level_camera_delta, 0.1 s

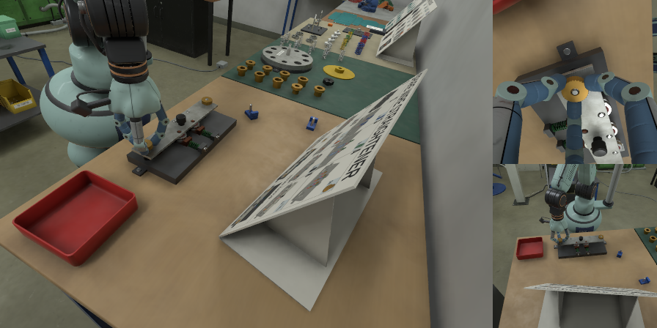R -176 359 419, 0 100 1, -22 -1 97, 23, tips 0 -19 146, 16 10 146, -18 10 146. Base. Camera 423, 8 68 73, 99 -12 0

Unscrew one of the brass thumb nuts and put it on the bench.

R499499500500501500486t500505499i495496498m506497498 B500500500
